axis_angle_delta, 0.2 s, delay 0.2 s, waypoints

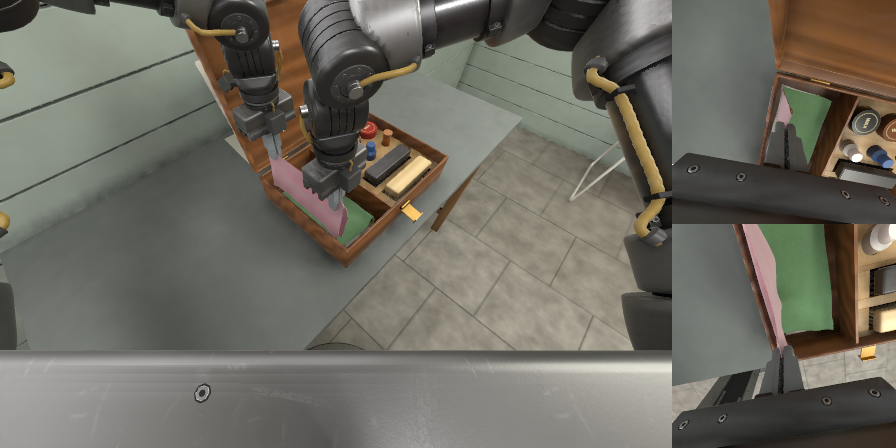R 434 1 176, 0 0 -100, 71 -70 0, 3. L 566 139 189, 0 0 -100, 71 -70 0, 2. Base. Head 0 57. Camera 120 1 583, 54 0 -84, 0 -100 0

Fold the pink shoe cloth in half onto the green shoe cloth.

right position: -0.5 0.5 -2.5; gripper: 0.0
left position: -0.5 0.5 -2.5; rotation: -0.72 -0.14 -0.68 0.6; gripper: 0.0
base: 0.0 0.0 -0.1
